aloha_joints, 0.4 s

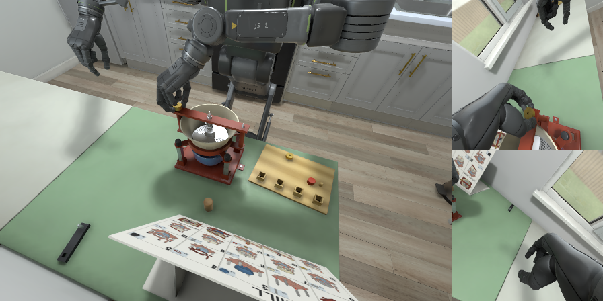R joints 97 89 -87 125 71 -67 41, 413 -373 230, 0 0 -100, 100 -1 0, 16, tips 15 25 124, 15 69 125, 7 44 74, -10 40 66, -21 39 60. L joints 100 17 -97 100 73 -54 41, 462 -84 202, 0 1 -100, -64 77 0, 17, tips 16 -30 124, 24 -61 125, 6 -63 125, -10 -40 60, -21 -40 55. Torso joints 272. Base. Camera 866 191 562, -62 -19 -76, -32 95 3
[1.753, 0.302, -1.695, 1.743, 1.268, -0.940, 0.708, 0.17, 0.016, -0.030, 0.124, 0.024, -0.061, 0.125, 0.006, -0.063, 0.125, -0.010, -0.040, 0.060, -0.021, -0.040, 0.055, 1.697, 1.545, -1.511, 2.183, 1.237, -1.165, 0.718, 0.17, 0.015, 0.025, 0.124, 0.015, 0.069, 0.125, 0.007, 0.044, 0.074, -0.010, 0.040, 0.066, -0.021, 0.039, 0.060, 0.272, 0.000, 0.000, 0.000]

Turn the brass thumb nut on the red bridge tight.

[1.642, 0.287, -1.565, 1.484, 1.835, -0.980, -0.425, 0.02, 0.016, -0.045, 0.120, 0.023, -0.053, 0.123, 0.005, -0.055, 0.122, -0.010, -0.041, 0.057, -0.021, -0.041, 0.052, 1.698, 1.545, -1.509, 2.183, 1.238, -1.166, 0.717, 0.17, 0.015, 0.025, 0.124, 0.016, 0.068, 0.125, 0.006, 0.044, 0.074, -0.010, 0.040, 0.066, -0.021, 0.039, 0.060, 0.271, 0.000, 0.000, 0.000]
